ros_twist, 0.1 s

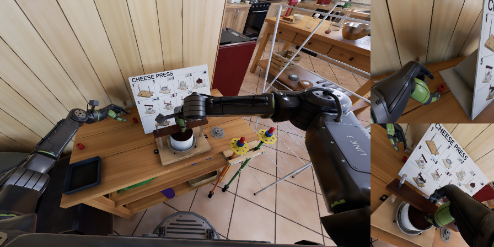R 481 35 150, 2 -2 -100, 93 37 1, 28, tips 16 25 124, 24 67 126, 7 68 125, -10 43 56, -22 42 51. L 616 359 63, 17 -69 -70, -97 -22 -2, 23, tips 15 -20 124, 15 -73 126, 6 -43 74, -10 -40 66, -22 -39 60. Base. Head 2 49. Camera 102 5 602, 66 2 -75, 3 -100 0

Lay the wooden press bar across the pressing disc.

right_twist: {linear: {x: 0.000, y: 0.003, z: 0.005}, angular: {x: 0.00, y: 0.00, z: 0.00}}
right_gripper: {position: 0.028}
right_thumb: {thumb_x: -0.003, thumb_y: -0.072, thumb_z: 0.011}
right_index: {index_x: 0.009, index_y: 0.047, index_z: 0.006}
right_middle: {middle_x: 0.006, middle_y: 0.042, middle_z: 0.006}
right_ring: {ring_x: 0.000, ring_y: 0.000, ring_z: 0.000}
right_little: {little_x: 0.000, little_y: 0.000, little_z: 0.000}
left_twist: {linear: {x: 0.007, y: -0.059, z: -0.087}, angular: {x: 0.00, y: 0.00, z: 0.00}}
left_gripper: {position: 0.023}
left_thumb: {thumb_x: 0.000, thumb_y: 0.000, thumb_z: 0.000}
left_index: {index_x: 0.000, index_y: 0.000, index_z: 0.000}
left_middle: {middle_x: 0.000, middle_y: 0.000, middle_z: 0.000}
left_ring: {ring_x: 0.000, ring_y: 0.000, ring_z: 0.000}
left_little: {little_x: 0.000, little_y: 0.000, little_z: 0.000}
cmd_vel: {linear: {x: 0.000, y: 0.000}, angular: {z: 0.00}}
head: {pan: 0.00, tilt: 0.00}
